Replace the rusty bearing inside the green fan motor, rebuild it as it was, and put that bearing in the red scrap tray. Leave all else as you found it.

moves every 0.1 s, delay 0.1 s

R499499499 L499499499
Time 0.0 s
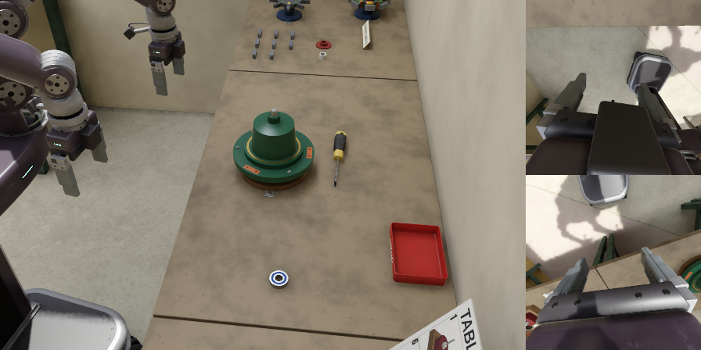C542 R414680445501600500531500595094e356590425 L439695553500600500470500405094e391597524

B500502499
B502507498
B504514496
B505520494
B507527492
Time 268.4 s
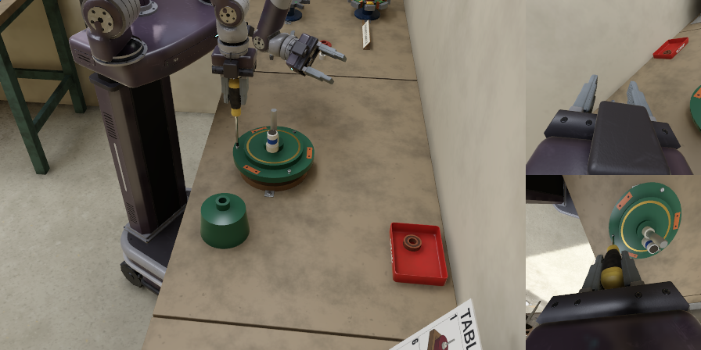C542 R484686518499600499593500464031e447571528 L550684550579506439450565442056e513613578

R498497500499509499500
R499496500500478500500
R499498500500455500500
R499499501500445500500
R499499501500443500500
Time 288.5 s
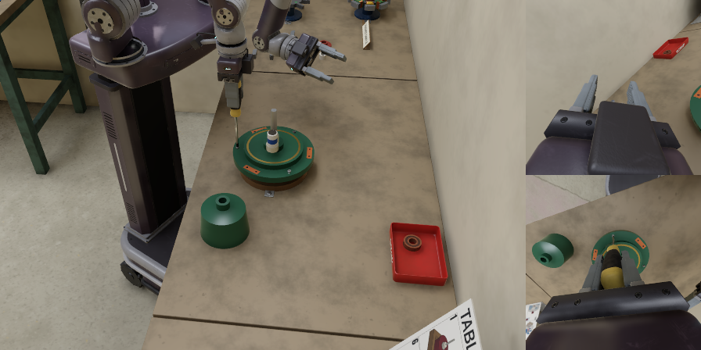C542 R484686518502600499521500598031e448570527 L550684550579506439450565442056e513613578

R498502500500499500500
R498499500500495500500
R499493500
R499485500500496500500
R498481497500483500500
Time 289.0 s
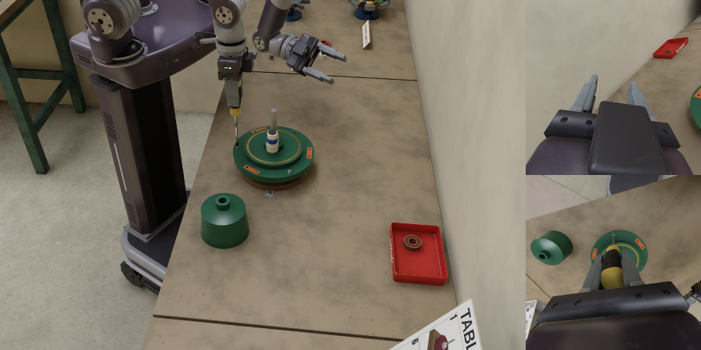C542 R484683518502600500514500599031e445568528 L550684550579506439450565442056e513613578

R498482492500469500500
R499489484500463500500
R502496477500461500500
R506500471500461500500
R511500468499461500500
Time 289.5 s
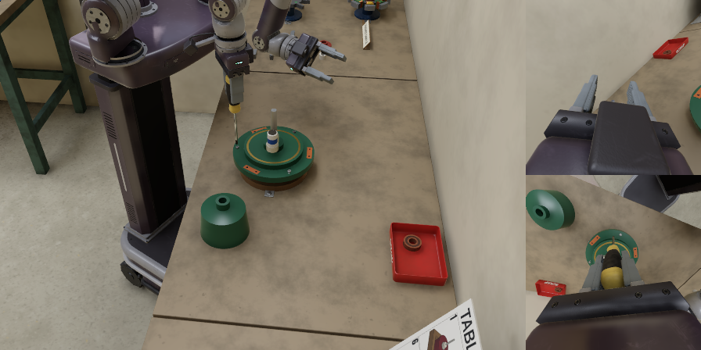C542 R485678508502600502450499587031e444567523 L550684550579506439450565442056e513613578

R518499468499461500500
R525499469499461499500
R531500474499460499500
R535500481499461499500
R536499488500461499500
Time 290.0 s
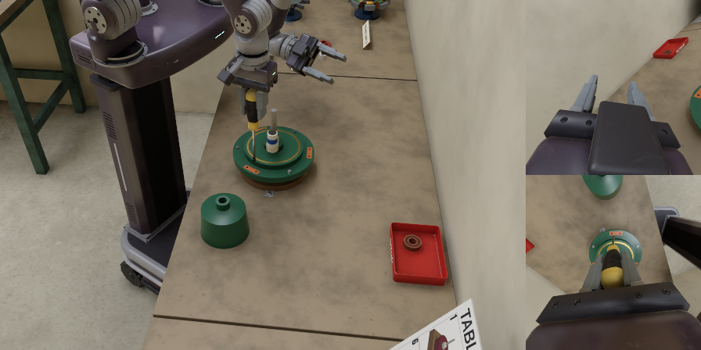C542 R500679493500600502405500530031e455574515 L550684550579507439450565442056e513613578

R535499495500461499500
R531499501500461499500
R526499504500460499500
R519499505500461499500
R511500504500461499500
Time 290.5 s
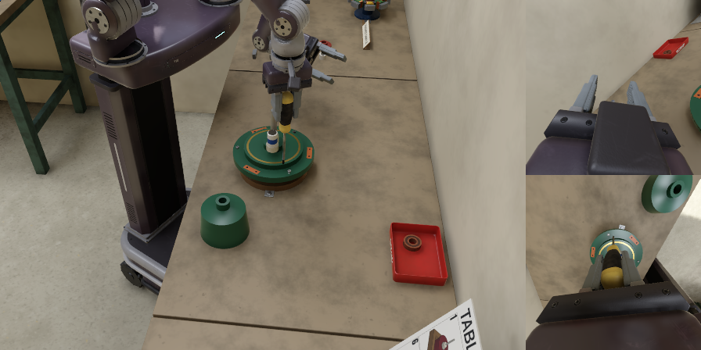C542 R515678493499600502409500458031e464580514 L550684550579507439450565442056e513613578

R505503503500461499500
R501506501500463499500
R499507500500477499500
R499506501
R499503501
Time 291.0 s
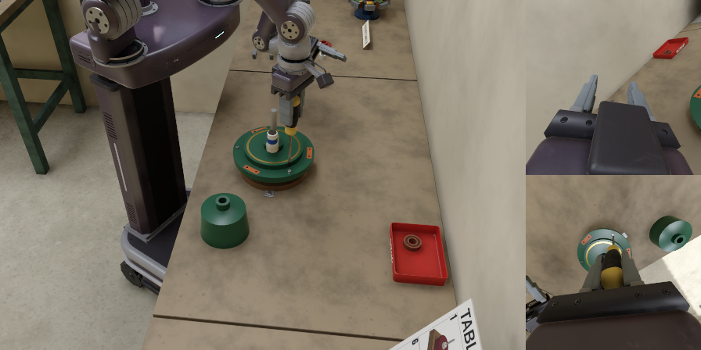C542 R517681493499600501441501419031e466582514 L550684550579506439450565442056e513613578

R499501500500500500500
hold
hold
hold
R499501501
R499505501
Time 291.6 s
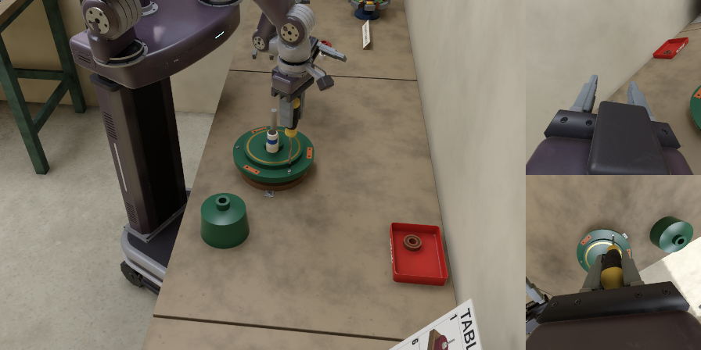C542 R517682493499600501441501419031e467583514 L550684550579506439450565442056e513613578

R499508501
R499508501
R499505500
hold
R499503500
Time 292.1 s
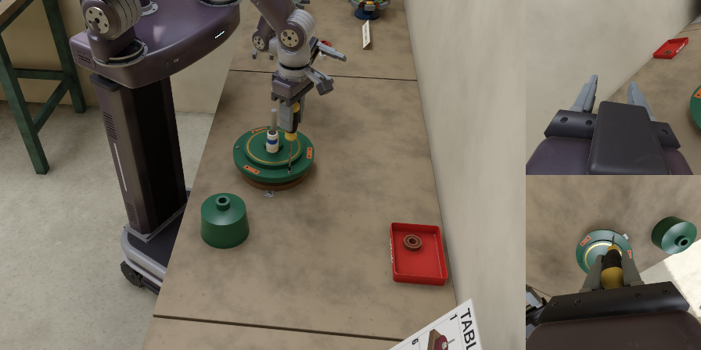C542 R517685493500600501441501419031e468584513 L550684550579506439450565442056e513613578

hold
R499503500499504500500
R498503500499524500500
R498503500499546500500
R498503500500556500500
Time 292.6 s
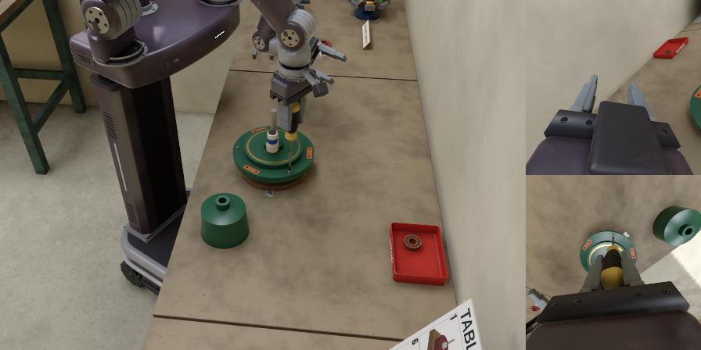C542 R517685493500600501417500444031e468584513 L550684550579506439450565442056e513613578

R498502500500558500500
R498502500499557500500
R498502500499558500500
R499502500499558500500
R499502500500558500500
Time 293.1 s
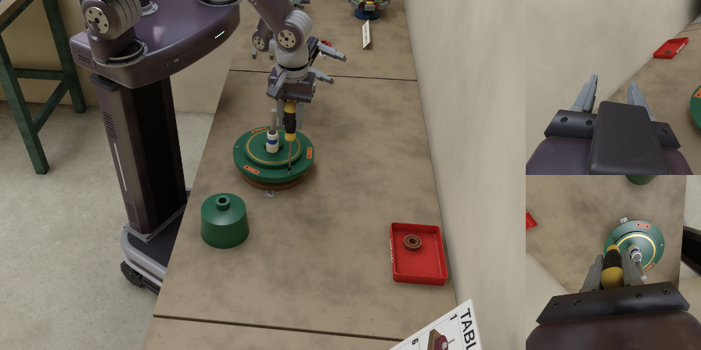C542 R517685494501600501412501548031e467584513 L550684550579506439450565442056e513613578

R499502500500558500500
R499502500499559500500
R499502501499558500500
R498502500499559500500
R498502500500558500500
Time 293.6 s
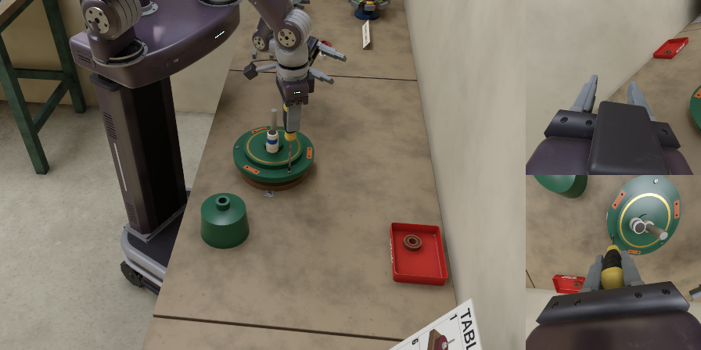C542 R517685494502600500502500600031e467584514 L550684550579506439450565442056e513613578

R498502500500558500500
R499502500499558500500
R499502500499558500500
R499502500500559500500
R498502500500559500500
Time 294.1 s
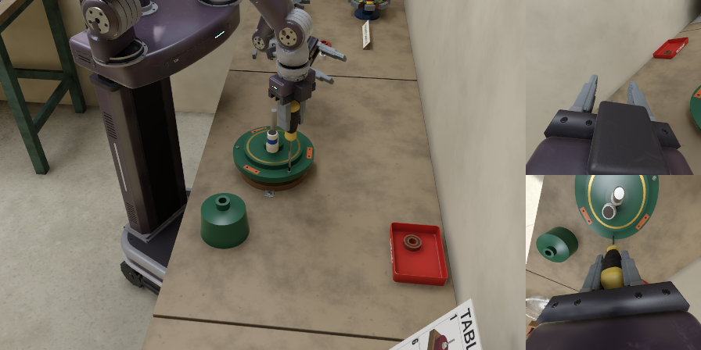C542 R517685494501600499589500545031e467584514 L550684550579506439450565442056e513613578

R498502500499558500500
R499502500499557500500
R499502500500558500500
R499501500500555500500
R499499500500534500500
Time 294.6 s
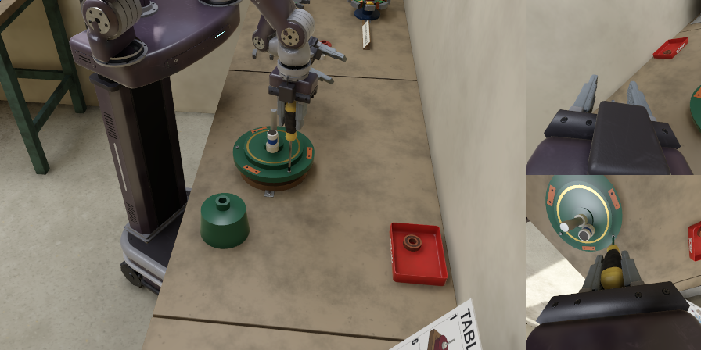C542 R517685494499600499582500443031e468584514 L550684550579506439450565442056e513613578

R498497500500509500500
R498496500500478500500
R498497501500454500500
R499498501500444500500
R499499501500443500500
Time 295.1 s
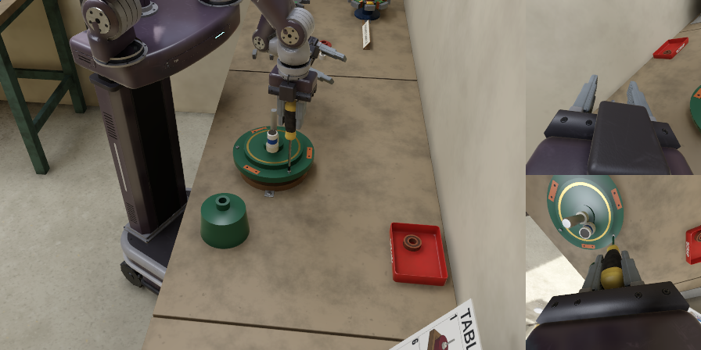C542 R517685494500600499599500486031e467584514 L550684550579506439450565442056e513613578

R499499500500443500500
R499499500500442499500
R499499500500442499500
R498499500500443500500
R498499500500442501500
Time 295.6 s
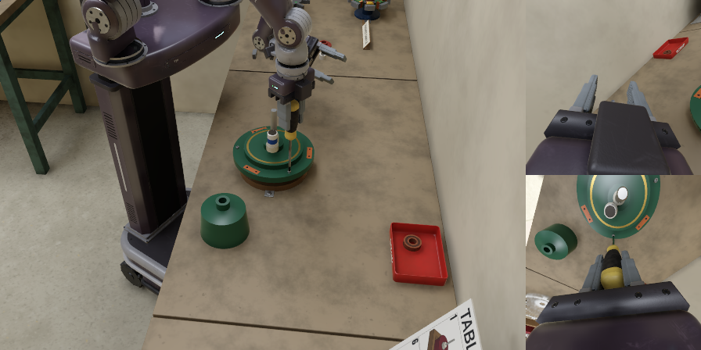C542 R517685494502600499558500581031e466583514 L550684550579506439450565442056e513613578

R499499500500443500500
R499499500500443500500
R499499500500442500500
R499499500500442500500
R499499500500442500500
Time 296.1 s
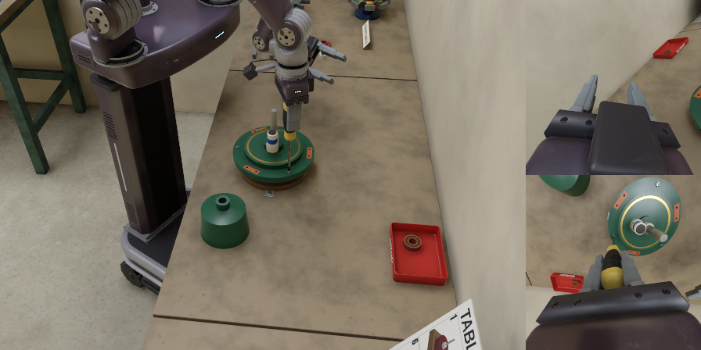C542 R517685493502600501455500589031e466583514 L550684550579506439450565442056e513613578

R499499501500443500500
R499499501500442500500
R500499500500443500500
R500499500500442500500
R499499500500443499500
